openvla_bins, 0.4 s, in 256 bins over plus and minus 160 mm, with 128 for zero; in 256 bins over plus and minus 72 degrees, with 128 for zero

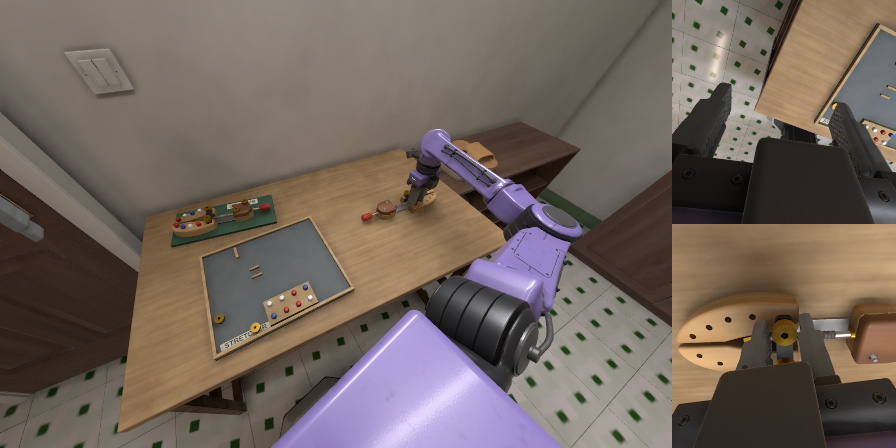R 284 -88 797, 0 66 75, -84 41 -36, 28. L -533 37 342, 0 66 75, 78 -47 41, 94. Base. Head -39 49. Camera 598, 0 -66 -75

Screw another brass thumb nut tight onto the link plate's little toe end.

128 128 128 128 128 128 10 128 128 128 128 128 128 255 128 128 128 128 128
